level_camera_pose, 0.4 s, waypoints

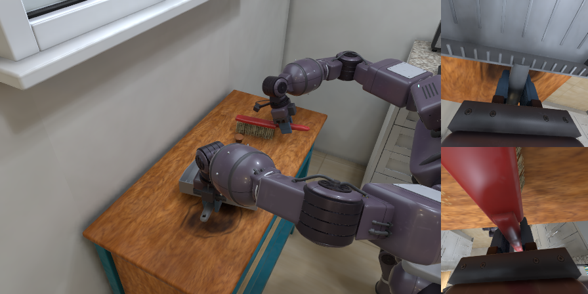R 253 726 1013, 35 93 -14, 35 1 94, 22. L -19 722 637, -1 100 0, 95 1 -30, 22. Camera 783, 0 63 78, 100 0 0
R563681503535593486535501594022 L495680409499600500595501470022

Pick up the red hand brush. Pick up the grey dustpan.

R563682503534593487534500594000 L495687409499600500594501467000
